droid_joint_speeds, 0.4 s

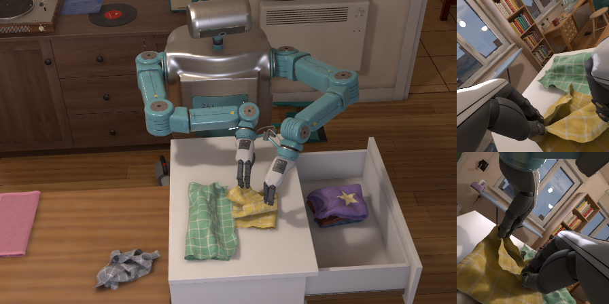R joints 101 -3 -91 91 28 -105 103, 573 65 273, 45 -5 -89, 86 -25 45, 0, tips 14 38 125, 21 49 125, 3 48 126. L joints 115 36 -100 83 86 -47 30, 656 128 282, 8 -14 -99, -90 41 -13, 0, tips 15 -38 125, 21 -50 125, 4 -49 126. Torso joints 241. Base. Camera 1980 -29 1600, -76 2 -65, 5 100 -2

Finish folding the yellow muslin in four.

[0.03, 0.18, 0.11, 0.04, 0.17, 0.16, -0.05, 1.00, 0.000, 0.000, 0.000, 0.000, 0.000, 0.000, 0.000, 0.000, 0.000, -0.14, -0.13, 0.00, -0.27, 0.04, 0.10, -0.17, 1.00, 0.000, 0.000, 0.000, 0.000, 0.000, 0.000, 0.000, 0.000, 0.000, 0.002, 0.000, 0.000, 0.000]
